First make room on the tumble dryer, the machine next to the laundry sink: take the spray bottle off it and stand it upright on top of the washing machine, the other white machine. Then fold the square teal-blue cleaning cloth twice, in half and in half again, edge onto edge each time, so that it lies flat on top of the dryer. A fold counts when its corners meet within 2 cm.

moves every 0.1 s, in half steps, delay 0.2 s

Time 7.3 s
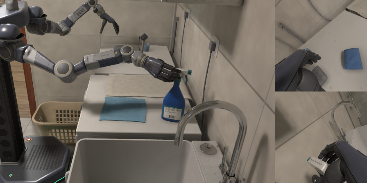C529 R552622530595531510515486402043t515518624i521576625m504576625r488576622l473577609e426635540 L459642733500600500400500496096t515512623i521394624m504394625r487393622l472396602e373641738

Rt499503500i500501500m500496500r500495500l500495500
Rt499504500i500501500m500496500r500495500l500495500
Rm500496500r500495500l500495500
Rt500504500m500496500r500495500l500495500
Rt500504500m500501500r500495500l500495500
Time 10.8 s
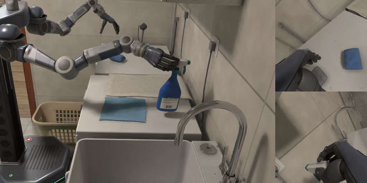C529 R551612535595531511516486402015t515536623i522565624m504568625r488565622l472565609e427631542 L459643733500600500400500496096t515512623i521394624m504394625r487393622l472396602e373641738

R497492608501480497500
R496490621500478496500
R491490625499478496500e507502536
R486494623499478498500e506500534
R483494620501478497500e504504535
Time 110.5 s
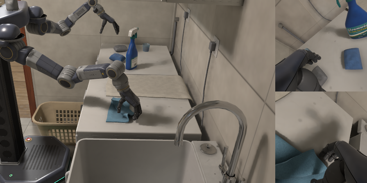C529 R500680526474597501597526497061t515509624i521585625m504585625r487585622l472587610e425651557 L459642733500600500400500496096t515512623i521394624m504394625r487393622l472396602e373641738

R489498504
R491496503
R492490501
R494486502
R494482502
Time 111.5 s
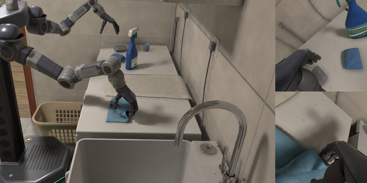C529 R495675527474597501597526497061t515509624i521585625m504585625r487585622l472587610e424652560 L459642733500600500400500496096t515512623i521394624m504394625r487393622l472396602e373641738

R502502499500500496500t500502500m500499500r500495500l500495499
Rt500506500i500496500m500497500r500496500
R499500498500500496500t500504500i500495500m500495500
R501500497500500496500t500504500i500495500m500495500r500495500l500496500
R502500499500500496500t500504500i500495500m500495500
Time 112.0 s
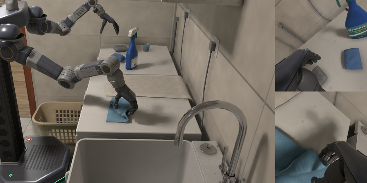C529 R496674527477597501597523497051t515515624i521580625m504581625r487578622l472579609e424653560 L459642733500600500400500496096t515512623i521394624m504394625r487393622l472396602e373641738

R502500499500500496500i500495500m500495500r500495500l500495500
R502500499500500496500t500504500i500495500m500495500
R502500499499500496500t500504500i500495500m500495500r500495500l500494500
R501500497499500496500t500504500i500495500m500495500
R501500497500500496500t500504500i500495500m500495500r500495500l500495500
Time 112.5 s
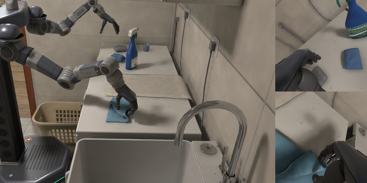C529 R497675527481598501598519497037t515520624i521572625m504573625r487572622l472574609e424654561 L459642733500600500400500496096t515512623i521394624m504394625r487393622l472396602e373641738

R501500497500500496500t499504500i500495500m500495500r500496500
R502500499500500496500t499504500i500495500m500495500r500495500l500495500
R502500499500500496500t500505500i500495500m500495500r500496500
R502498499500500496500t500505500i500495500m500494500r500495500l501495500
R502498499500500496500t500505500i500495500m500494500r500495500l501495500
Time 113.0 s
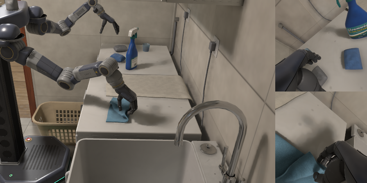C529 R498675527485599501599515497024t515526624i521565625m504565626r487565622l472567609e423655561 L459642733500600500400500496096t515512623i521394624m504394625r487393622l472396602e373641738

R501500497500500496500t500505500i500494500m500494500r500494500l500495500
R501500497499500496500t500505500i500494500m500494500r500494500l500496500
R501500497499500496500t500505500i500494500m500494500r500494500l500496500
Rt500505500i500494500m500494500r500494500l500496500
Rt500505500i500494500m500494500r500494500l500496500
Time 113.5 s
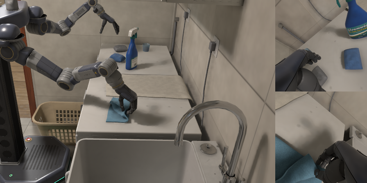C529 R499675527489599500599511497008t515533625i521557626m504556626r487557622l472560609e422656562 L459642733500600500400500496096t515512623i521394624m504394625r487393622l472396602e373641738

Rt500505500i500494499m500494500r500494500l500495500
Rt500505500i500494499m500494500r500495500l500495500
Rt500506500l500495500
Rt500507499m500498499l500495500
Rt500508499
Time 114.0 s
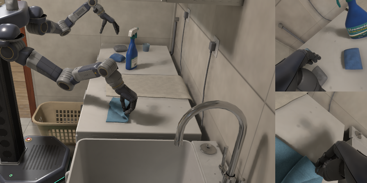C529 R499675527489599500599511497000t515539625i521550625m504548626r487548622l472553609e422656562 L459642733500600500400500496096t515512623i521394624m504394625r487393622l472396602e373641738

Rt501506498
R500498500t501505498m500500499r500501500l500501500
R500494500t501494499i500509502m500509501r499512501l497509502
R500490500t500481500i501523502m499520501r499523501l498525502
R500490500500496500500t500475500i502529501m501526501r500529500l500527500
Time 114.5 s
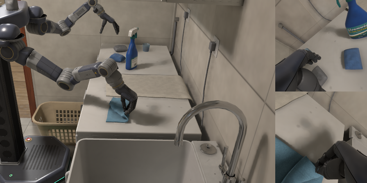C529 R500675527489599500599511497000t515540625i521549625m504548625r487548622l472550609e422656562 L459642733500600500400500496096t515512623i521394624m504394625r487393622l472396602e373641738

R501492502500490500500t500480499i500523498m501519499l502520499
R501494504501484502500t500489499m501515499r501512499l502509499
R501496508500478504500r501505499l502506499
R499498509500476504500i499502500l501504499
R498498507499476503500
